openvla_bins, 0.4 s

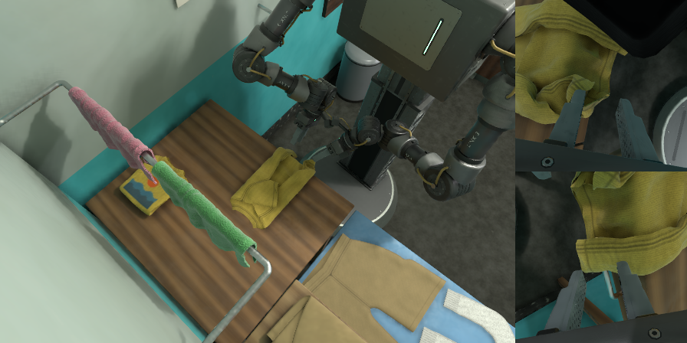R 147 -119 1310, -37 75 55, -57 28 -77, 34. L 225 -55 1273, -67 38 64, 57 -29 77, 34. Base. Camera 1882, -2 -46 -89

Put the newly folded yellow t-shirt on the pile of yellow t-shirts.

129 128 128 128 130 127 78 129 127 129 128 128 128 78 128 128 128
